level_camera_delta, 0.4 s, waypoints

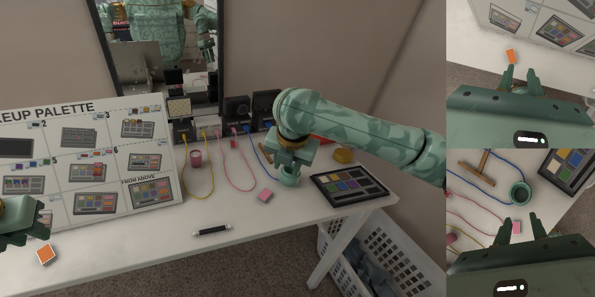R 168 389 407, 14 96 26, 86 2 -51, 38. L -362 381 209, -10 96 28, 95 1 31, 29. Base. Camera 489, 0 62 78, 100 0 0

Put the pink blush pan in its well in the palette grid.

R454567486499523496500 L500500500 B500500500
